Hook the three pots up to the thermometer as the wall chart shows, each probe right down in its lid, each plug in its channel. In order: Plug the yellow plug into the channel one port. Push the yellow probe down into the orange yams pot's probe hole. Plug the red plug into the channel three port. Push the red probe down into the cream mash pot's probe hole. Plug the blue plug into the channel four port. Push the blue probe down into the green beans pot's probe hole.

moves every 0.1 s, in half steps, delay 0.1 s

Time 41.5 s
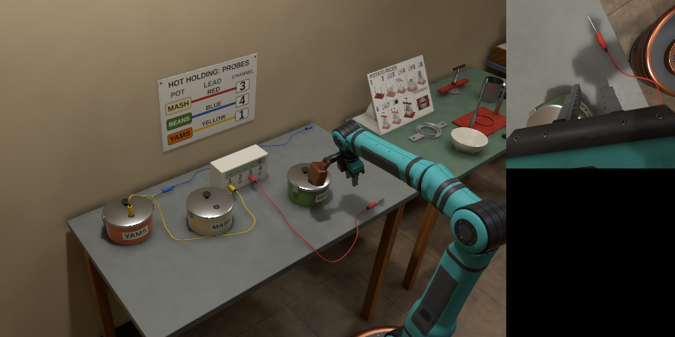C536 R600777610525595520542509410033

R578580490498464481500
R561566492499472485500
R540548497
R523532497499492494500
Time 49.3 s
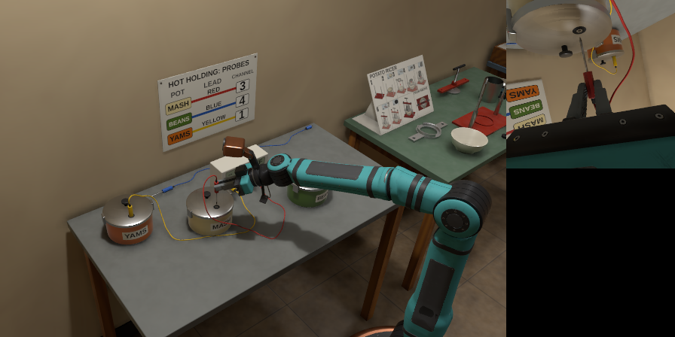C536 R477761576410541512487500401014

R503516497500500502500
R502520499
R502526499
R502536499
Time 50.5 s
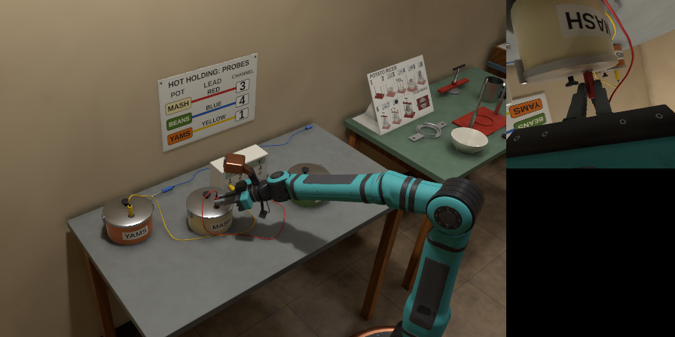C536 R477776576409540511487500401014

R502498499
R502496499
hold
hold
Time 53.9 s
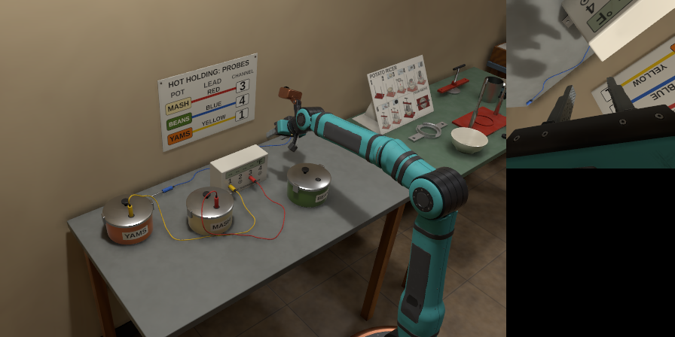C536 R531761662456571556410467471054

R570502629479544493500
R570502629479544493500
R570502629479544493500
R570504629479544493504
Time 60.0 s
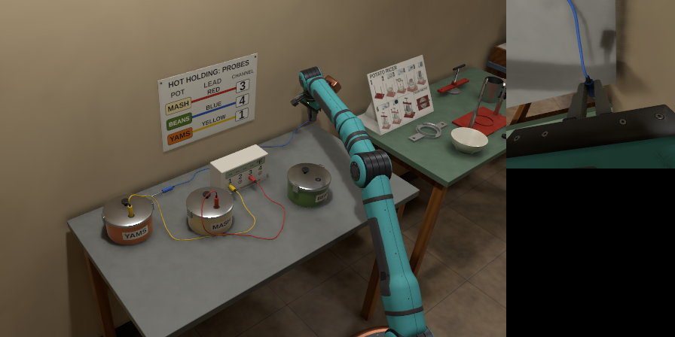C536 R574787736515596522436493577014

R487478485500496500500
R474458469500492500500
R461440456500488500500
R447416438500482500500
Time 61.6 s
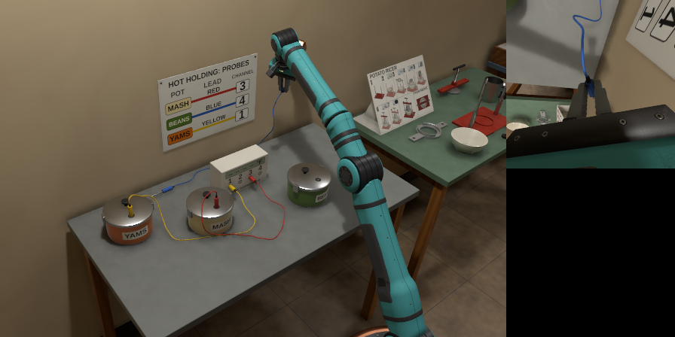C536 R534728693506596527409495541014

R408420394498474500500
R402444385499474498500
R397464379499474498500
R396482373499474498500
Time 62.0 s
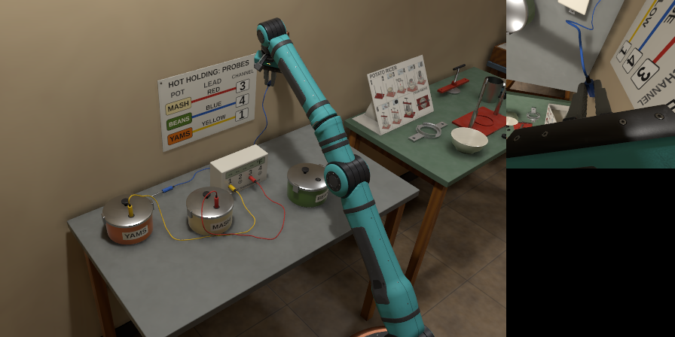C536 R519715676503596527404496527014

R404490373498474500500
R432496377500474500500
R468496384500474502500
R519498392500474502500
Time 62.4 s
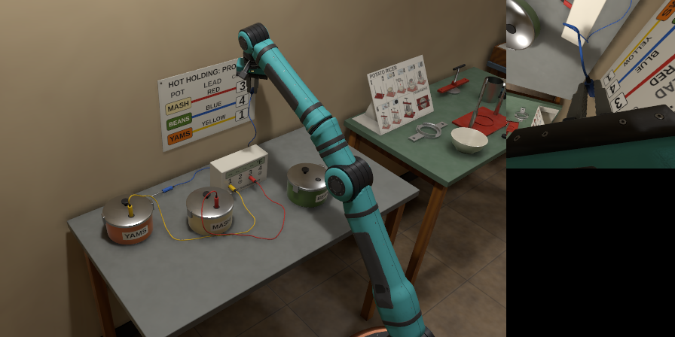C536 R504714656501596526401498513014

R564496400500474502500
R606498406500474502500
R632498412500474500500
R646498413498474500500
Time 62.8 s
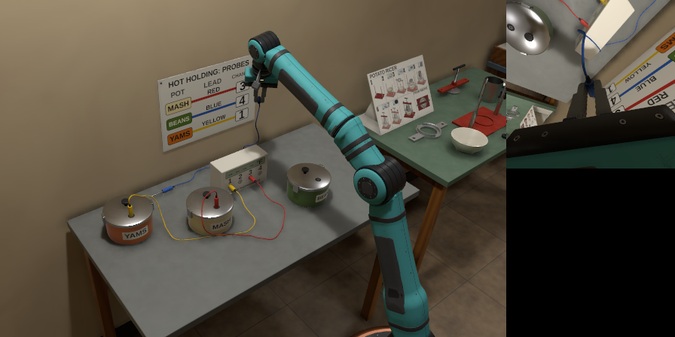C536 R513714640497596526400497498014

R647500415499474498500
R635510423499474498500
R614524432500474498500
R581552451500474500500
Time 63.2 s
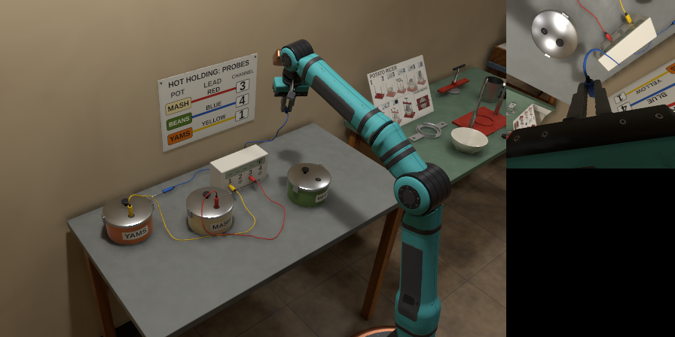C536 R538716625493597525402498481014

R546578472500474498500
R508608494499474498500
R477630511499474498500
R458646521498474500500
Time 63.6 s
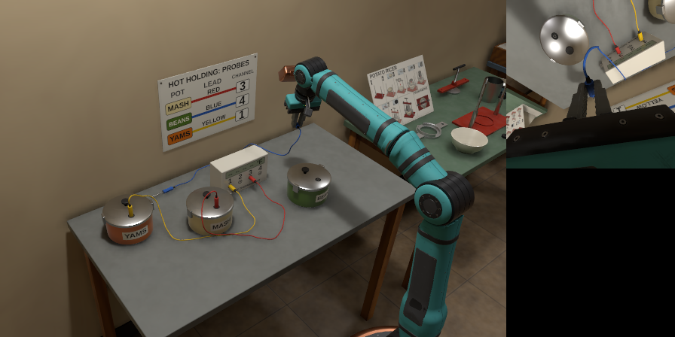C536 R543729622491597524405499468014

R449652525500474500500
R447654527500474500500
R447654527500476500500
R446654529500476500500
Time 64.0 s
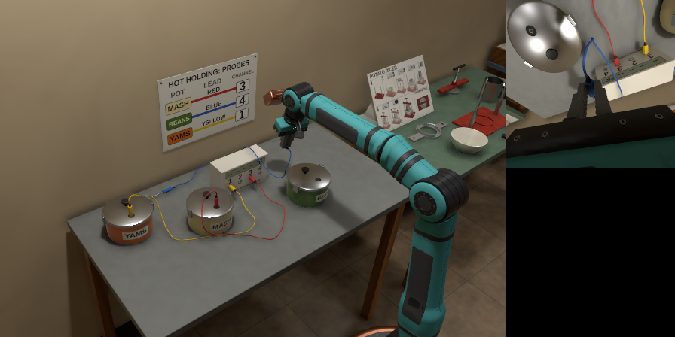C536 R535754626488597522411500454014

R449654527500476500500
R453644526500478500500
R458634523500480500500
R467610519500486500500
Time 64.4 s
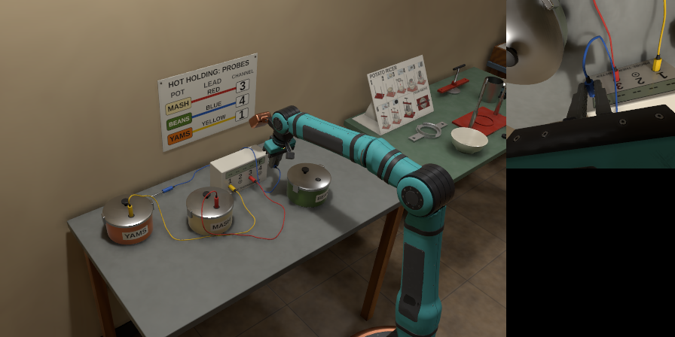C536 R526779631486597520418500443014

R478588513500490500500
R488560507
R495536505
R498516501
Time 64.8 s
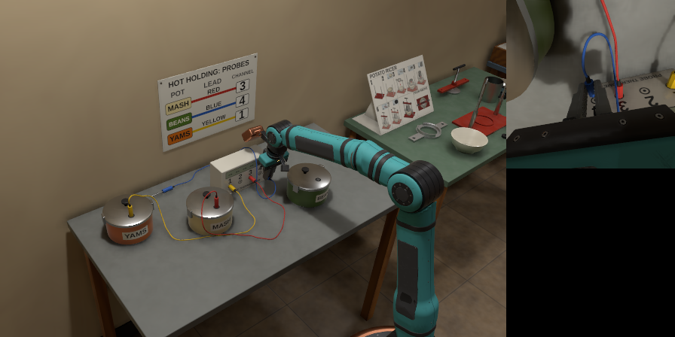C536 R522794634485597519421500438014

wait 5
R502498500
hold
hold
R501498504
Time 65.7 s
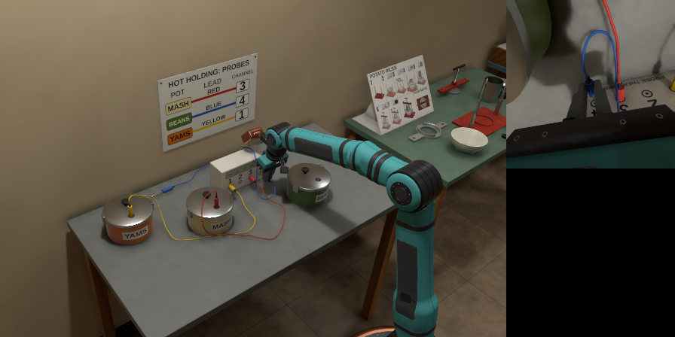C536 R522795634485597519421500438014

R498498508
R495498513
R491498514
R491498514502500500500
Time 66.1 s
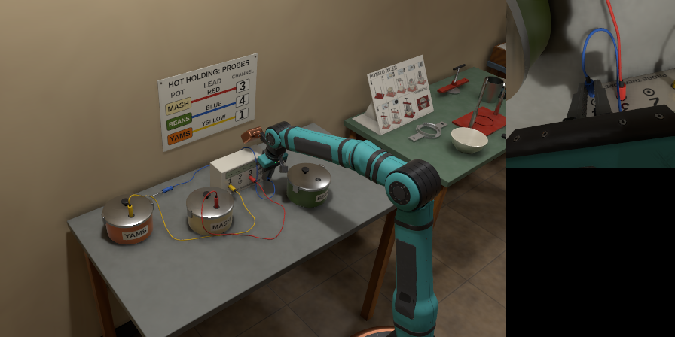C536 R521795636485597519421500438014

R489496514
R488496516
R485498521
R487498522
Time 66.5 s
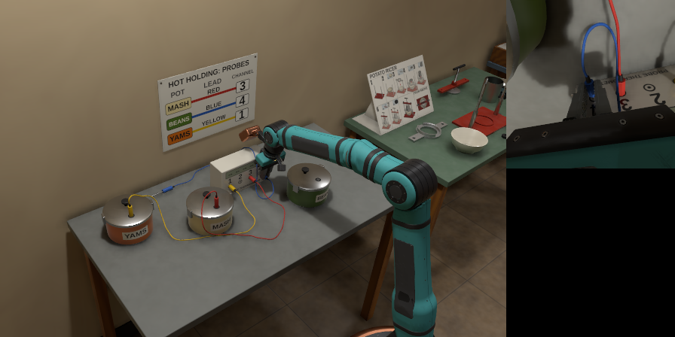C536 R519795638485597519421500438014

R488498518
R493498511
R502498500
R504498499
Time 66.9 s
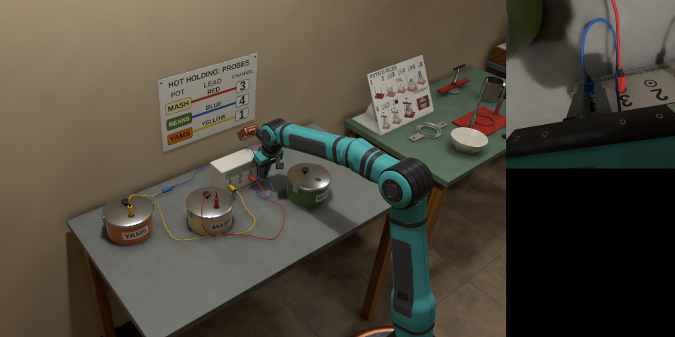C536 R518795639486597518421500438014

hold
R504498499
hold
hold
R504498499500502500520
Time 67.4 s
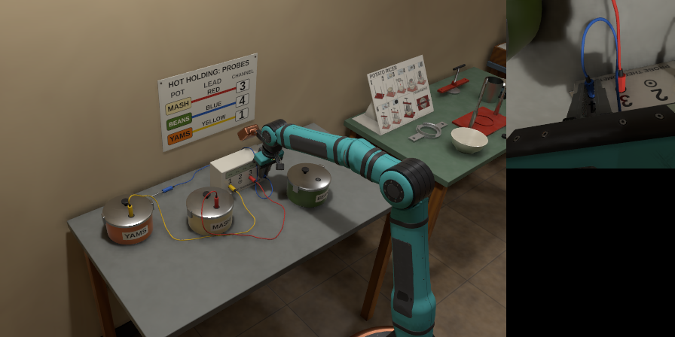C536 R518795639485597519421500438014

hold
hold
hold
R502494499
R503486497
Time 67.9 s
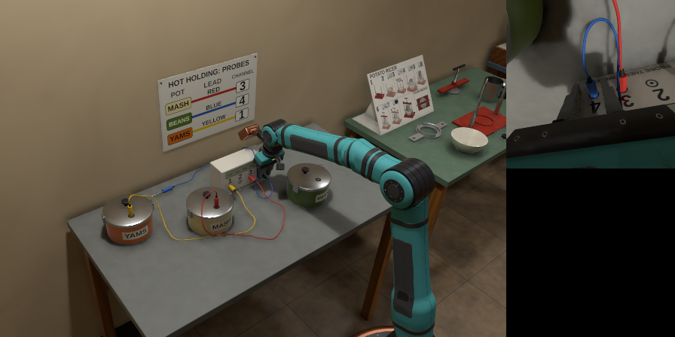C536 R519795639485597519421500439034

R506472493500502500500
R509452490498506501500
R509428488494512501500
R509402486489518502500
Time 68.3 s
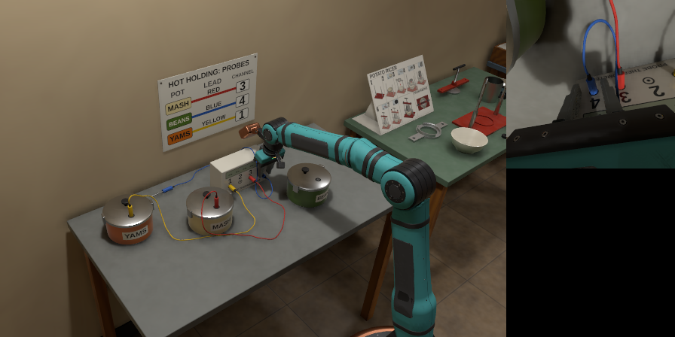C536 R519792639485597519420500440034

R509382488485526503500
R507368489481532502500
R500366492479538501500
R491372494477540501500
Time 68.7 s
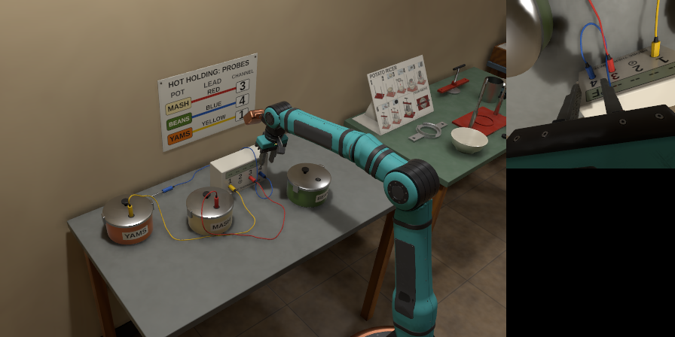C536 R520772637486598513412494453034

R473388494477542503500
R450408493477542503500
R422434492477542503500
R397460490475542502500
